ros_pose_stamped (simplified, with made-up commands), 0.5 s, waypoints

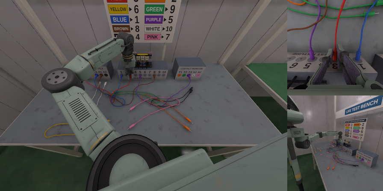R 777 -101 62, -2 0 -100, 30 95 0, 11. Base. Head -18 52. Camera 226 -23 528, 59 -19 -79, -31 -95 0
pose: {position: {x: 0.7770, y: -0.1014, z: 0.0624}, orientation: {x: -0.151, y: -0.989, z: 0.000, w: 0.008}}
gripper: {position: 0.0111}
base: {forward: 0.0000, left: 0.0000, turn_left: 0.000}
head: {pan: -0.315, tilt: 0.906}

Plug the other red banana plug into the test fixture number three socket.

pose: {position: {x: 0.7789, y: -0.1020, z: 0.0624}, orientation: {x: -0.151, y: -0.989, z: 0.003, w: -0.005}}
gripper: {position: 0.0001}
base: {forward: 0.0000, left: -0.0001, turn_left: 0.000}
